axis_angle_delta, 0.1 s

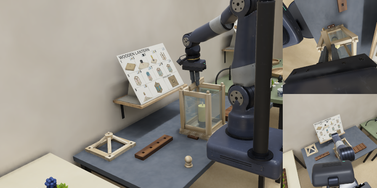R 357 -97 1038, 1 -10 -99, 100 0 1, 13. Base. Camera -384 1112 1462, 65 -70 -31, -75 -65 -9

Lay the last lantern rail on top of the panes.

position: -3.1 -5.3 1.3; rotation: 0.98 0.21 0.04 1.7; gripper: 0.0
base: 0.0 0.0 0.0
